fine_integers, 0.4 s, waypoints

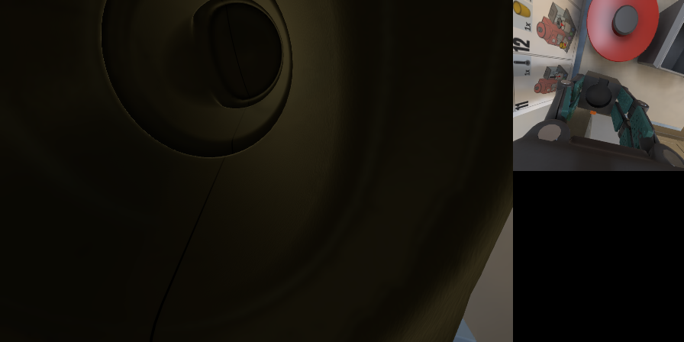R 864 237 72, 0 0 -100, -100 4 0, 56. Camera 279 -238 341, 91 18 -38, 22 -97 7
86352,23659,7165,-21713,22653,-49,5560

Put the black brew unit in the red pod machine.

87245,17815,13112,-19798,24423,48,4454
